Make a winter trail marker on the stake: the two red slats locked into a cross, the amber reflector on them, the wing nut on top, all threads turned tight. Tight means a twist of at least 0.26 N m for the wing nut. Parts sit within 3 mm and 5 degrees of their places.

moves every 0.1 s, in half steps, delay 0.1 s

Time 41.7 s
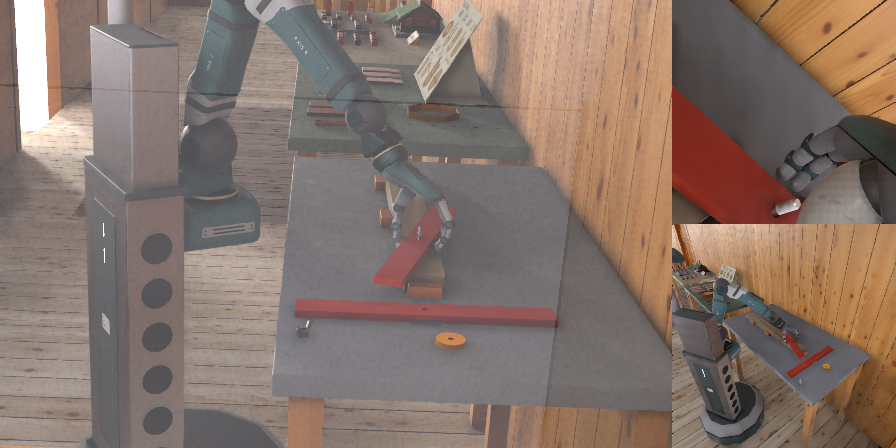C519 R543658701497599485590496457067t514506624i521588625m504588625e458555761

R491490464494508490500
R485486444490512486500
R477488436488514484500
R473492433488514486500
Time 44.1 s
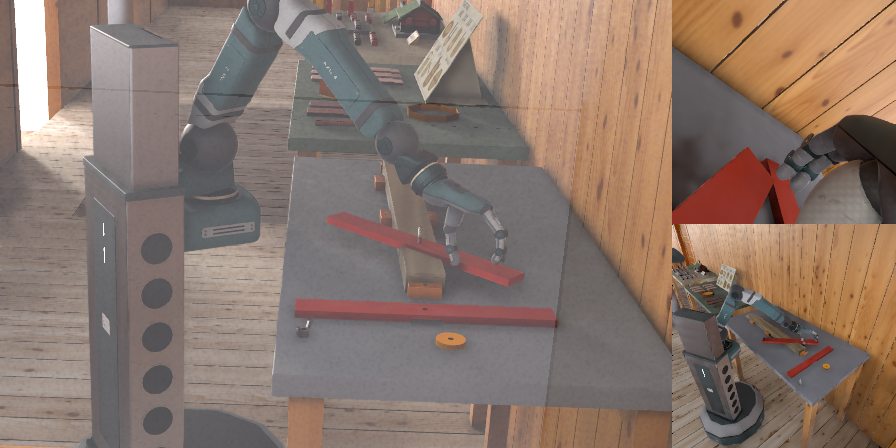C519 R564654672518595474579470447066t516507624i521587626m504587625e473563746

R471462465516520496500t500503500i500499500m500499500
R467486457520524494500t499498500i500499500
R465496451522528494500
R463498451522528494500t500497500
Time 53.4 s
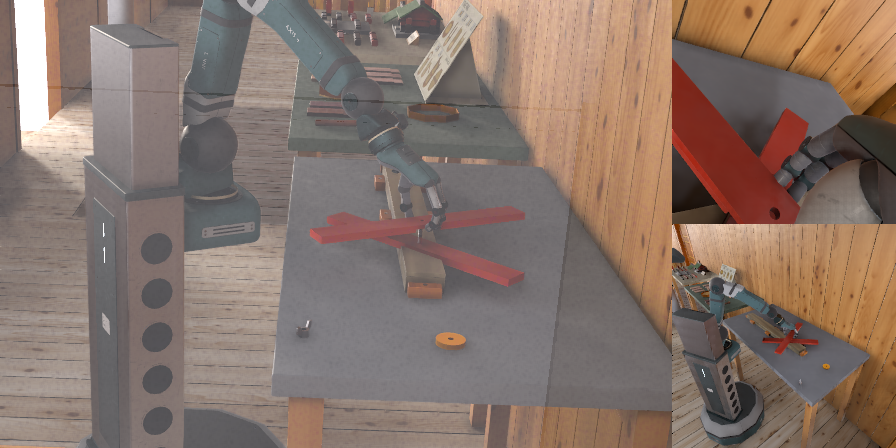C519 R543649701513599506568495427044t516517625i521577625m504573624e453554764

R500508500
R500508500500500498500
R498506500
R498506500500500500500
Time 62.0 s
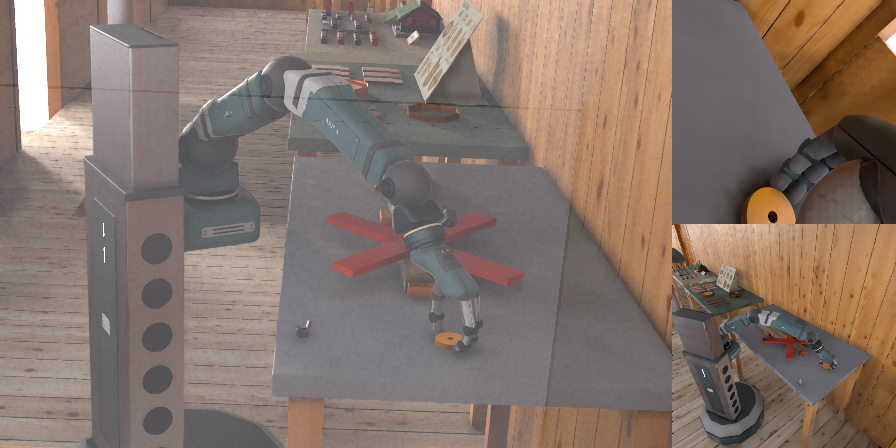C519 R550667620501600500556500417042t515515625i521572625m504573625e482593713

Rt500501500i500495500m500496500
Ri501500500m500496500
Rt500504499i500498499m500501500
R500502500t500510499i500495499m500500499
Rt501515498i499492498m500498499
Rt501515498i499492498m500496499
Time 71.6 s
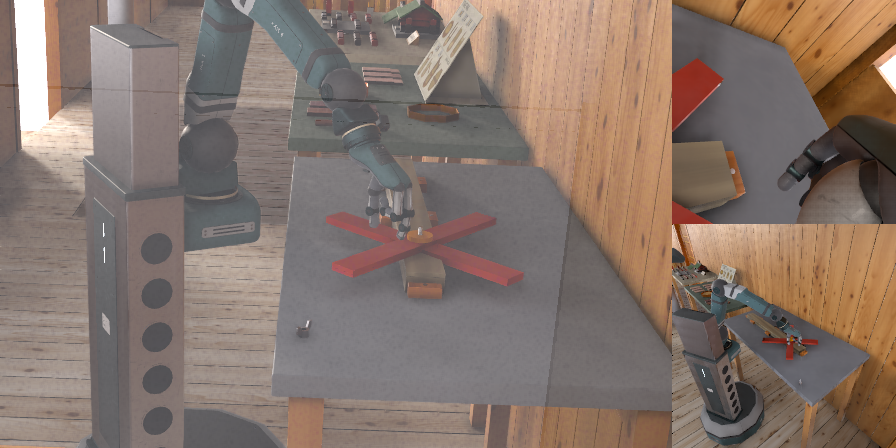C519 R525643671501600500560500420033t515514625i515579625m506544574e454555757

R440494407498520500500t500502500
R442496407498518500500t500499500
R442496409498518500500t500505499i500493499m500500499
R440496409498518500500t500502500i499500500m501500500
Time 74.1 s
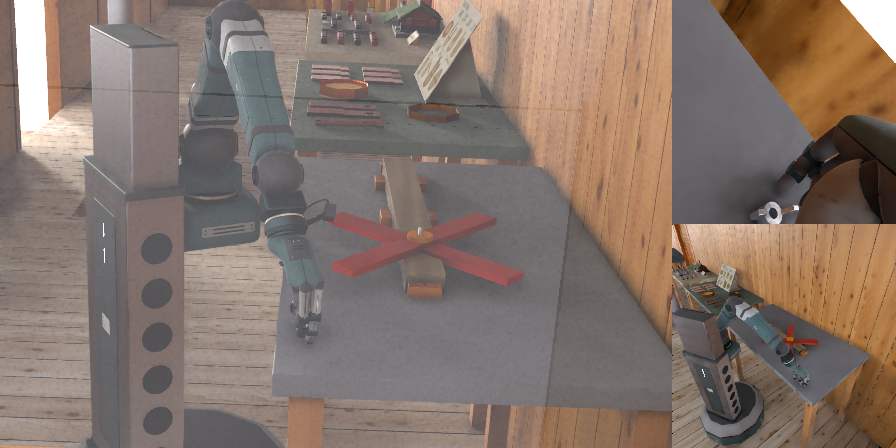C519 R494667622500600498531498405029t515517625i515577625m506544574e457571722

hold
Ri500495500
Rt500506500i500495500
Rt500506500i500495500
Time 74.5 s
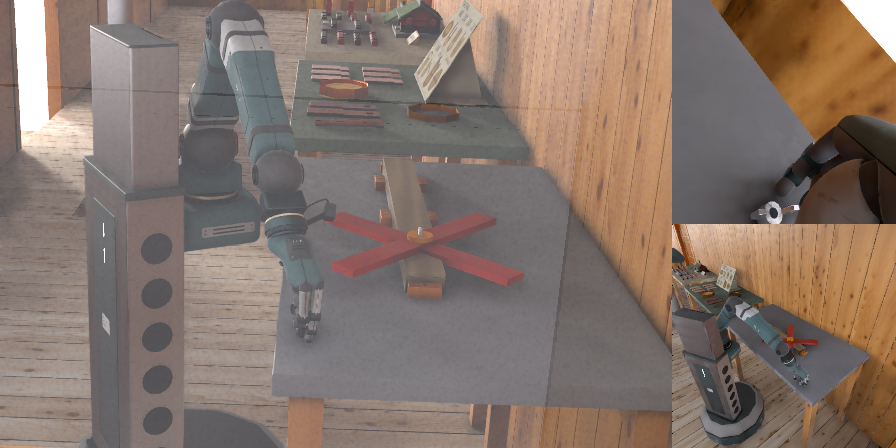C519 R494667622500600498531498405023t515520625i516572625m506544574e457571722

Rt500507499i499495500
Rt500507499i499495500
Rt500507500i500495500
Rt500505500i500494500
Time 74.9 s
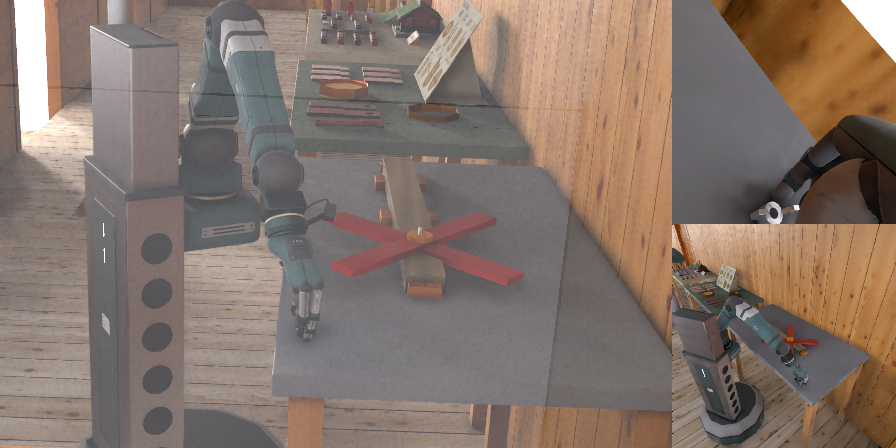C519 R494667622500600498531498405014t515526624i515566626m506544574e457571722

Rt500505500i501494500
Rt500506500i501494500
Rt500507500i501494500
Rt500507499i500494500
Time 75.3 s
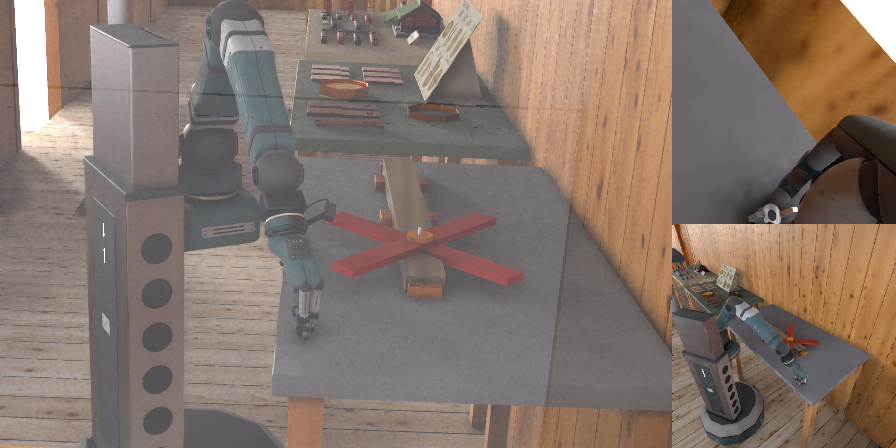C519 R494667622500600498531498405007t515529625i516559626m506544574e457571722

Ri500496498
Rt501511496i501491496m500500497
Rt501515495i502487494
Rm500500497
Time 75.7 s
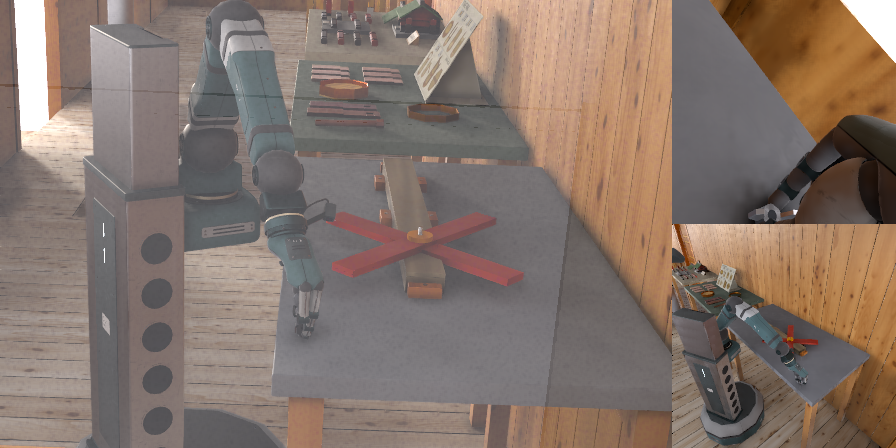C519 R494667622500600498531498405005t515531625i516558625m506544573e457571722

Rt501515496i502487496m500500497
Rm500500497
Rm500500497
hold
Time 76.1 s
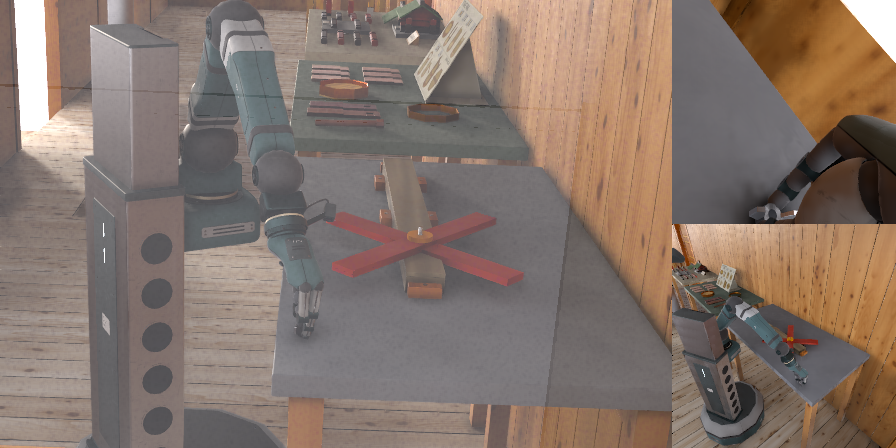C519 R494667622500600498531498405004t515532625i516557626m506544569e457571722

Ri502487495m500500497
hold
hold
Rm500500497
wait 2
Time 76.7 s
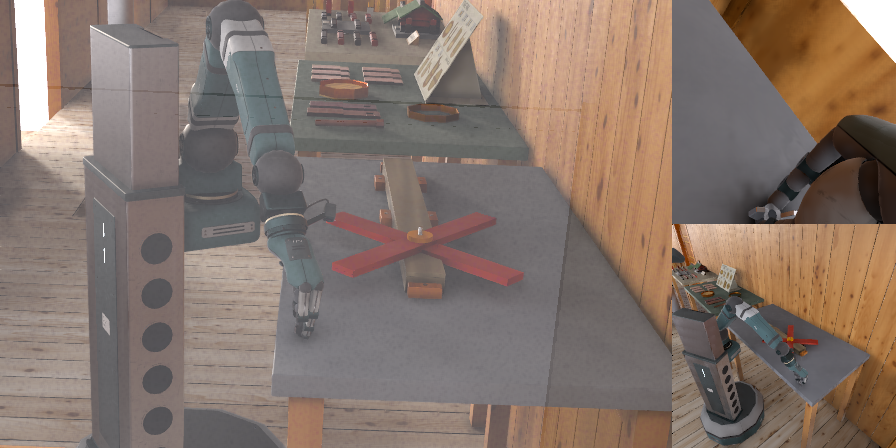C519 R494667622500600498531498405004t515532625i516557625m506544566e457571722

R502484502m500501498
R502468504
R504444506500500500500
R506428510
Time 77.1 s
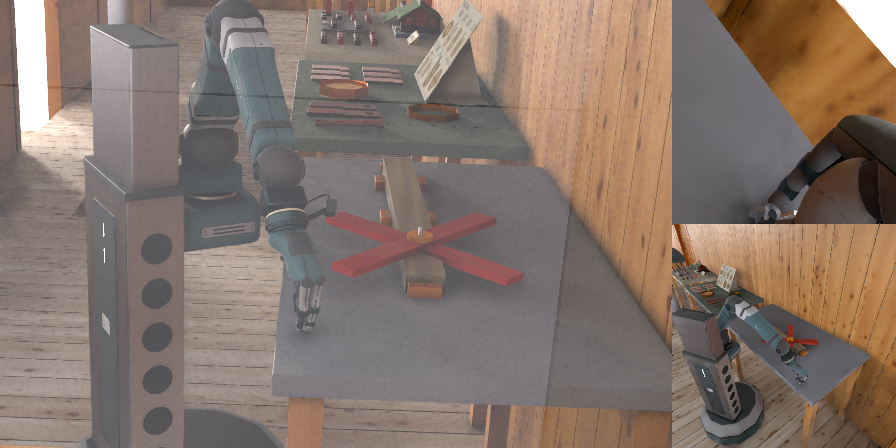C519 R494664622501600498531498405005t515532625i516557626m506545563e457570724

R512414518500498500500
R519410530500494500500
R531426551500492500500
R543452571500488500500
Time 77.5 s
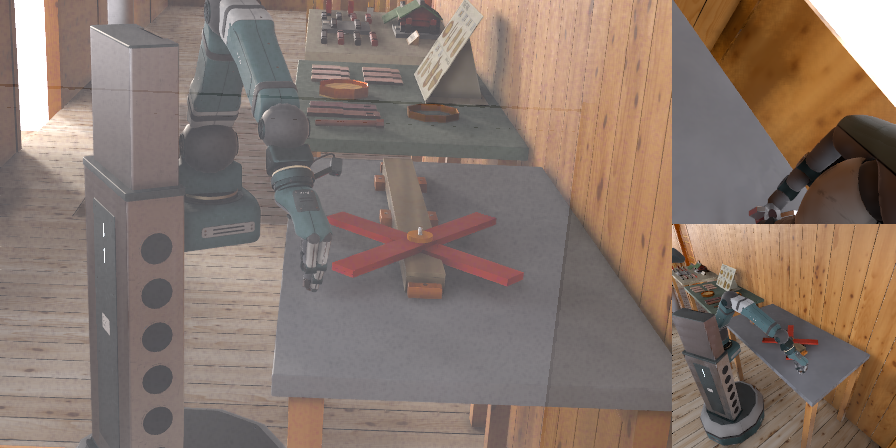C519 R497647626501600498533498406005t515532625i516558626m506545563e456564732

R552476583502484500500
R556490587502484500500
R556498587502482500500
R556500589500482500500
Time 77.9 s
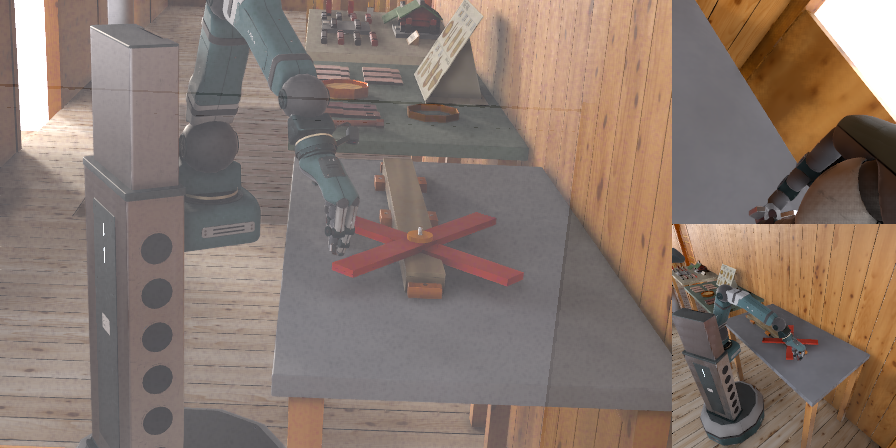C519 R507640643501600498543498410005t515532625i516558626m506545563e455558744

R558498591500482500500
R558498591502480500500
R560498591502480500500
R560498589502480500500
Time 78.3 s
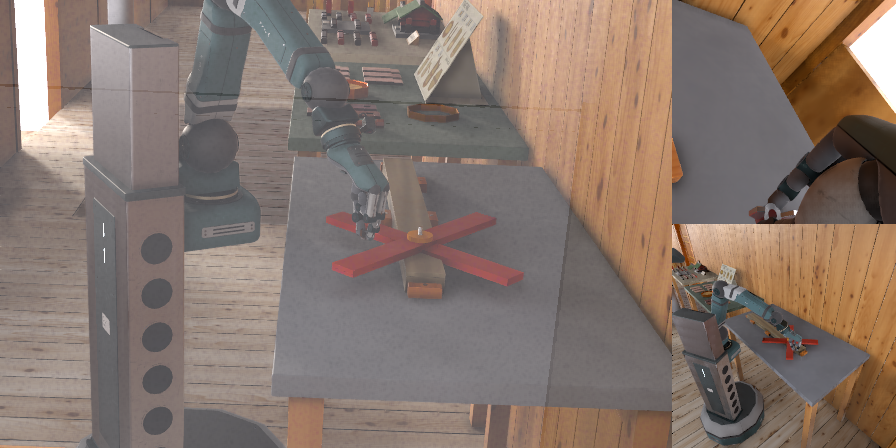C519 R518640662501600498555498417005t515532625i516558626m506545563e454555754

R560498591500478500500
R560498591500478500500
R558498591502478500500
R556498587502480500500
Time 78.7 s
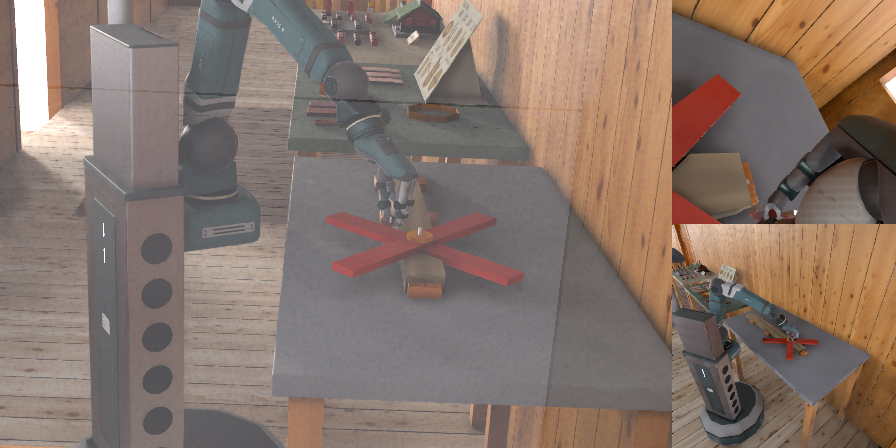C519 R530640681501600498568498427005t515532625i516558626m506545563e452554761

R547498573502482500500
R537498557502486500500
R523498534
R510498514500498498500
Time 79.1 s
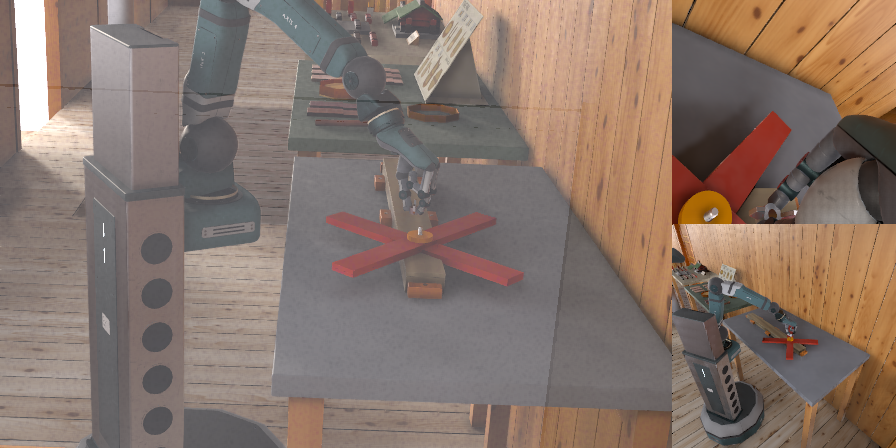C519 R540640696501600499577499437005t515532625i516558626m506545563e452553764

hold
hold
hold
hold
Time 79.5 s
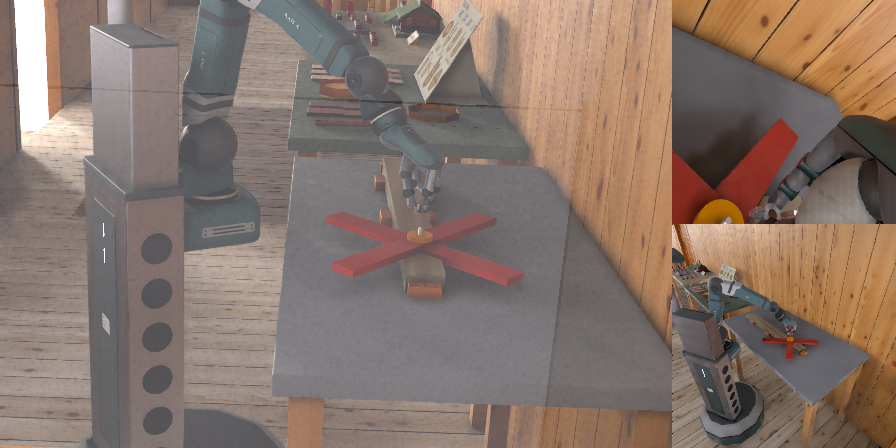C519 R541640698502600499578498437005t515532625i516558626m506545563e452553764

R506512510500496500500
R512526520500494500500
R512530516
R506528508
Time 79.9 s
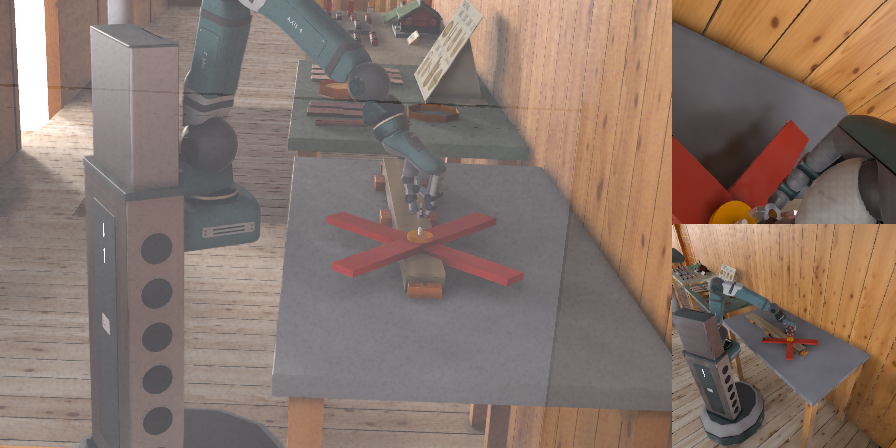C519 R543644700502600499579498439005t515532625i516558626m506545563e453553764

R502516504
hold
hold
hold
hold
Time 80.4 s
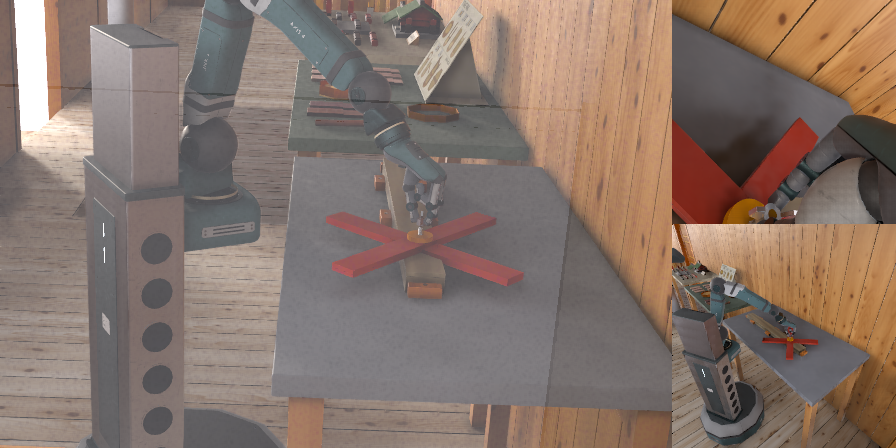C519 R543648701502600499580498439005t515532625i516558626m506545563e454554763

R500502500
R498506500500498502500
R498508500t500514496
R500506500500500500500
R500506500
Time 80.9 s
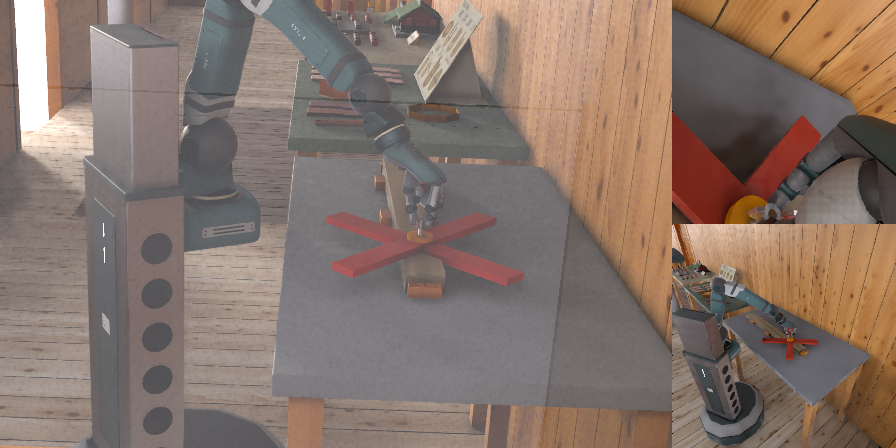C519 R543649701501600499580499440005t515532625i516558626m506545563e455554763

R500506500
R500506498
R500506500
R500504500
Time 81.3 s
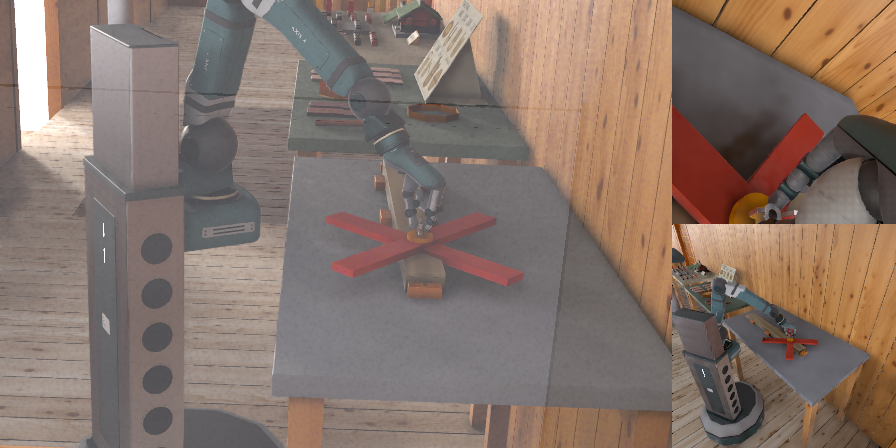C519 R543651701501600499580498440005t515532625i516557626m506545563e456554762

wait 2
Rt500507498i501493498
Rt500501500i500500501
Rt500498500i500502500
Rt500496500i500504499
Rt500491500i500510499m500500502
